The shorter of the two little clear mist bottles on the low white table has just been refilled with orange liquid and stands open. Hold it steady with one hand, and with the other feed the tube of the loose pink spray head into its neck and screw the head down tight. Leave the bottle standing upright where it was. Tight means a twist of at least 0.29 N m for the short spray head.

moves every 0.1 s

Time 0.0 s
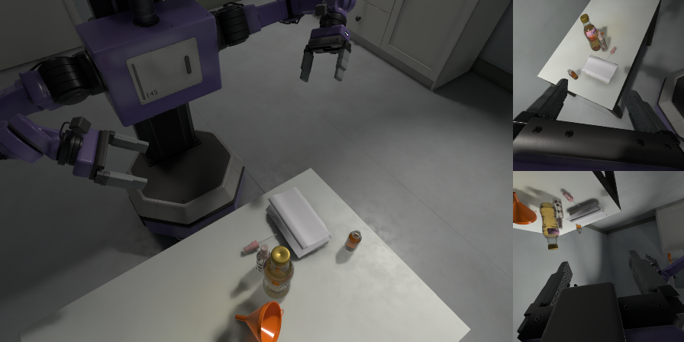C552 R437636362584553513484501599094e317633383 L541630428478560423428543554094e531635541

R500500500500500500460 L500500500500500500466
R503503499500500500460 L501502498
R506507498500499500467 L502506494499499502500
R515516495500498501500 L505513486498498503500
R524525493500496502500 L508522476497496506500
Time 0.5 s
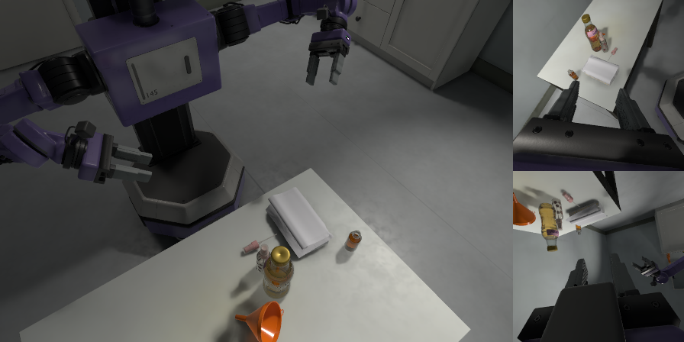C552 R440639361584553515483500598040e317631382 L541632425477559422426542553060e531635541

R533535489499494502500 L511530467497495508500
R540542487499493502500 L514538459496494510500
R544547485499493502500 L515542455495493511500
R547550484499493503500 L516545452494492511500
R548551484499493503500 L517545452494492511500
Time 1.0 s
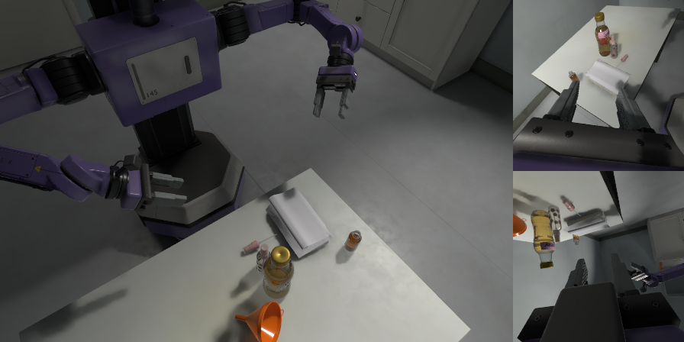C552 R457657355580556522473500596040e331614368 L547648408476550417417533544060e537632535

R548551484499492503500 L517545452494492511500
R548550485499492502500 L517545452495492511500
R548550485499492502500 L517545452495492511500
R548550485499493502500 L518545452495492511500
R547550484499493502500e543516485 L519546452494492511500e521498447
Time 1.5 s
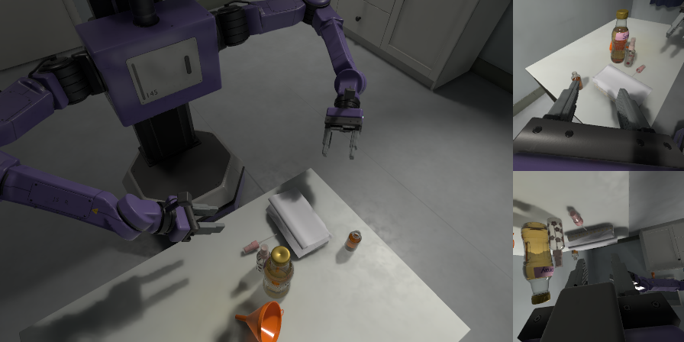C552 R476677349574560531462500592040e357614353 L554666388477541411408522533060e547625519

R544546486499493502500e559527486 L518545453495492511500e516514449
R539541487499494502500 L517543454495492510500e511532453
R534534490499494502500 L515541455495492510500e506545456
R525525492 L516541454494492511500e500553457
R517516495 L516541456494492511500e494557458
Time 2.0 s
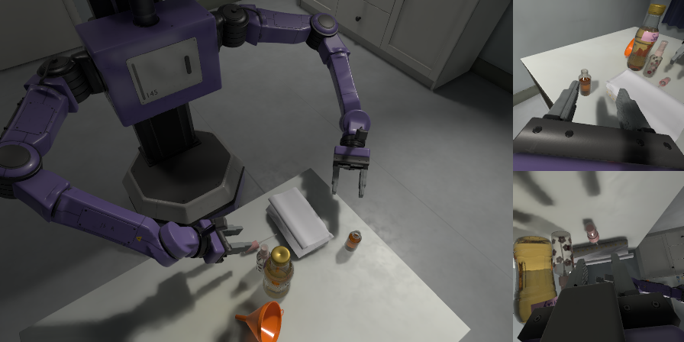C552 R491692345570562536454500589040e378624350 L560683369481531407403510523060e552636499

R509509497499499500500 L516539459494493511500e489556459
L513534466495493509500e487548464
L510525474e487536473
R500500500500500500500 L507516483498496504500
L504508491
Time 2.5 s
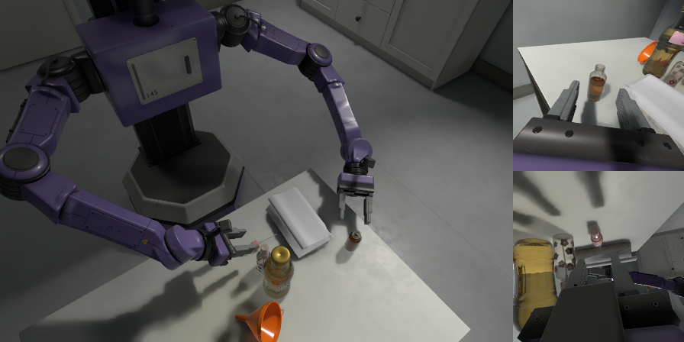C552 R492694344569562536454500589040e381626350 L565695357485525404401500516060e547654485

hold
hold
hold
R502504501 L499501495
R505509503 L498504489
R510518506e509517501 L497508478e491513478
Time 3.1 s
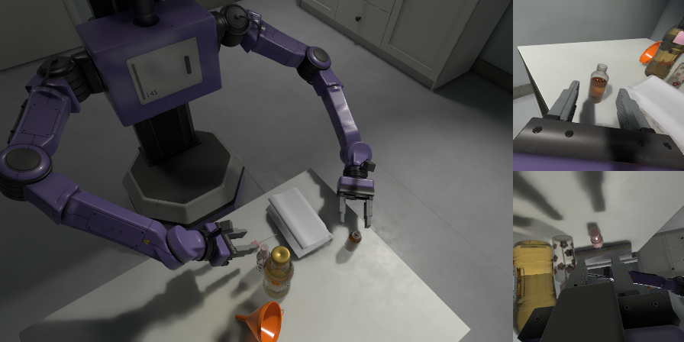C552 R493695345569562536454500589040e382627350 L565696355485524404401500515060e546655483

R514524508e513522502 L496511471e486518470
R515526509 L495512469e484519467
R514523508 L495512473e484516470
R510517506 L496509480
R507511504 L498506487
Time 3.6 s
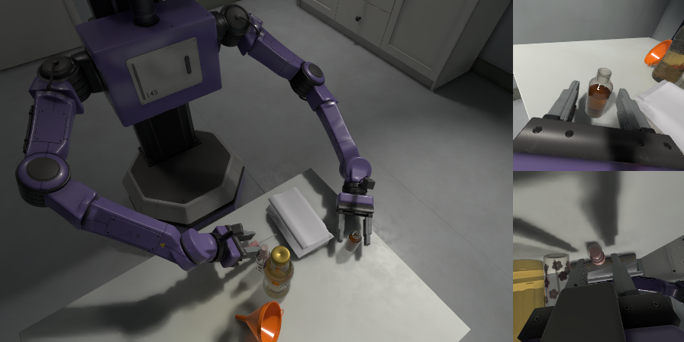C552 R498705348569562536454500589040e387634351 L563701344485524404401500515060e541662471

L499503493
hold
R500501500
R500500500500500500492 L500499500500500500460
L500500500500500500460
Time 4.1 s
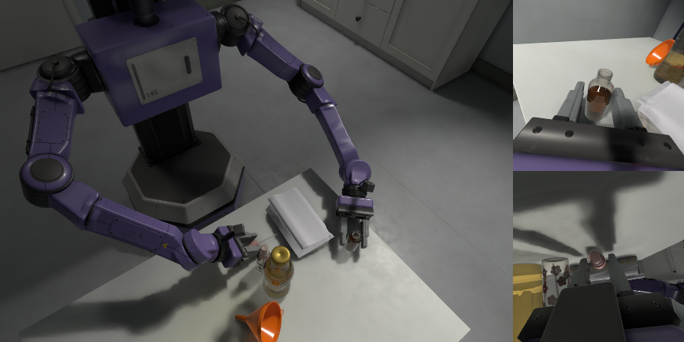C552 R499706348569562536454500589032e388635351 L563701343485524404401500515033e540662469

R500500500 L500500500500500500460
L500500500500500500490
R500500500500500500468 L500500500500500500490
L500500500500500500490
hold
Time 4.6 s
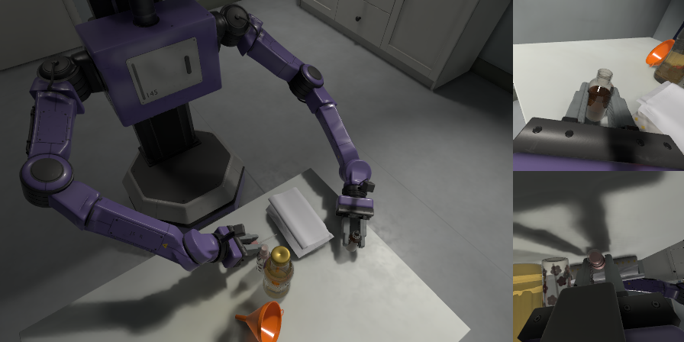C552 R499706348569562536454500589022e389636351 L563701343485524404401500515032e540662469

hold
hold
hold
R500496500 L500497500
R499492500 L500493501
R496484502498499501500 L499485502
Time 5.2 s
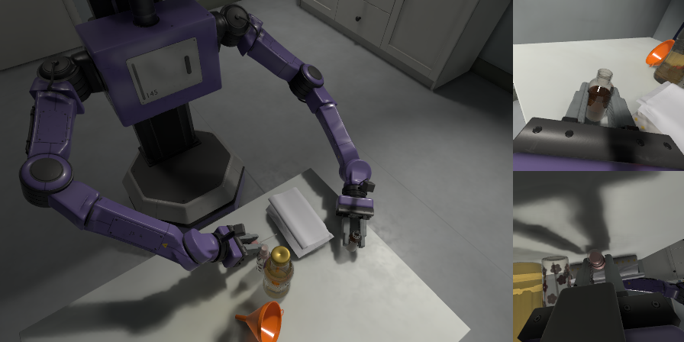C552 R499705348569562536454500589022e388635351 L563701343485524404401500515032e540662469

R491477505496497502500 L498476504
R483470509492495503500 L495467507
R476465513488492504500 L491461510
R468463516485490506500 L483459512500501500500
R464462518483488507500 L475461513500502500500
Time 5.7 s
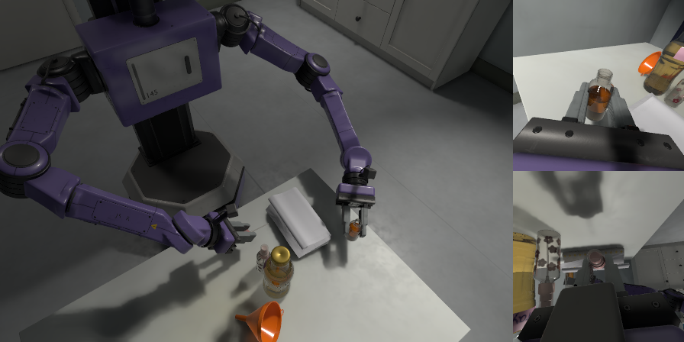C552 R492693351564569533447509585022e381622350 L560688346486525404401500515032e545655477

R461463519482487507500e476444508 L463469512500504500500
R460463519481486507500 L453477511500506500500
R460463519481486508500 L442487510500508500500
R460463518481487508500 L436494509500510500500
R462464517481487508500 L431498509500510500500
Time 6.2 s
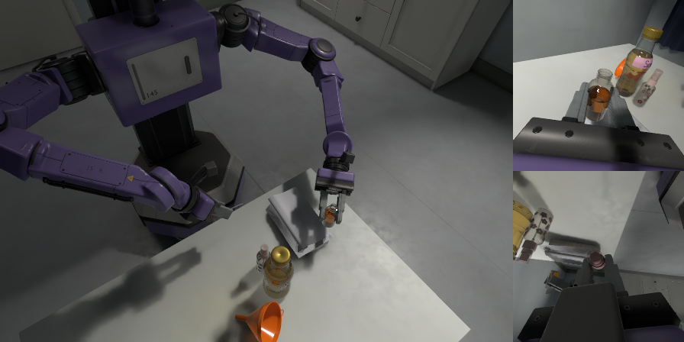C552 R476678359552582524432523569022e371600355 L541679350478525406403500523032e549648484

R465467515481487508500 L430499509500511500500
R471473511481486508500 L429499509500510501500
R478480507480486508500 L430499509500510500500
R486487502480487508500 L430500508500510501500
R493493499480487508500 L431501508500510500500
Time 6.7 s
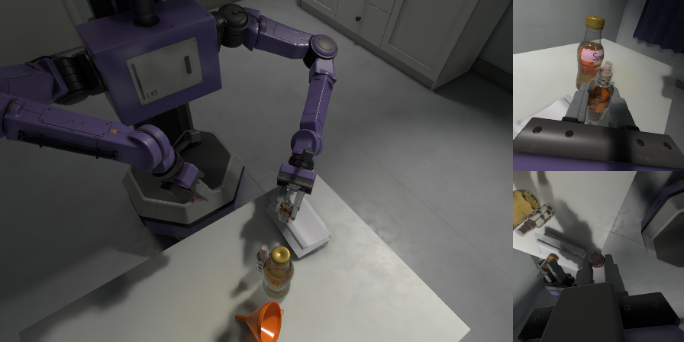C552 R465667363540591508418532547022e365586362 L513679354465524410407500536032e550645483

R498496498481487508500 L433505506500510500500
R500498497481487507500 L437509504500509500500
R501498497481487507500 L442516501500508500500
R501498496480487507500e521477518 L446522499500507500500
R501498496480487507500e523477519 L451528497500506500500
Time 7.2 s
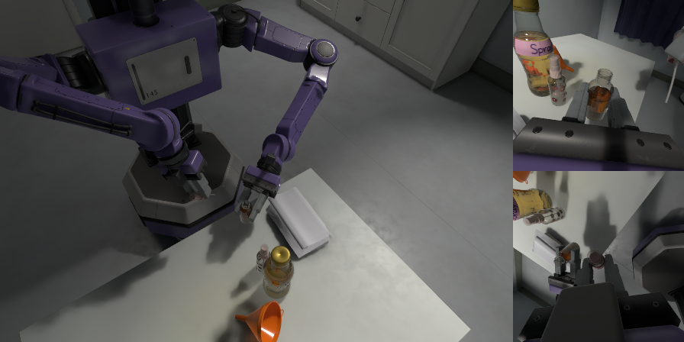C552 R464666362530595489408532522022e372578368 L487683355454524415412500547032e549644473

R502499495480487507500e523479519 L455531496500505500500
R504502495481487507500e525482518 L463531496500504500500
R506503495481487507500 L471530496500503500500
R508505495481487507500 L481527498
R509505495481487507500 L489523499
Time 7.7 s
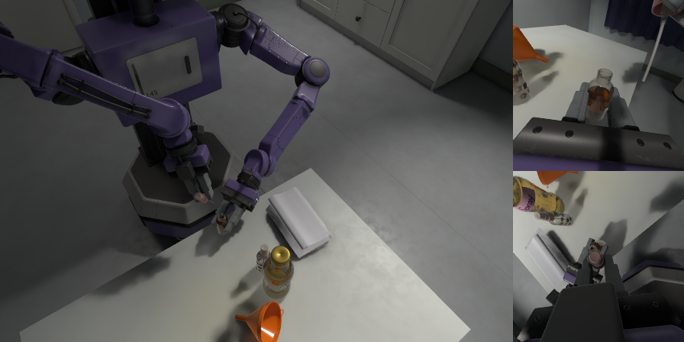C552 R466667360525591468403525497022e383570376 L472695353449524417415500553032e542655466

R509505495481487507500 L496518500
R510505495481487507500 L499513500
R510504495481487507500 L500509500
R510504496481488506500
R509504496482488506500
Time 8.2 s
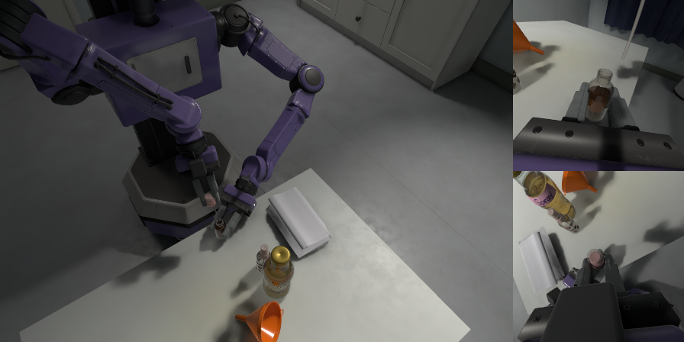C552 R470669358524583449404511474022e396566384 L471701353449524417415500553032e540662468

R508504497484490505500
R507503498488492504500 L500501500
R505502499492494503500
R503501499
hold
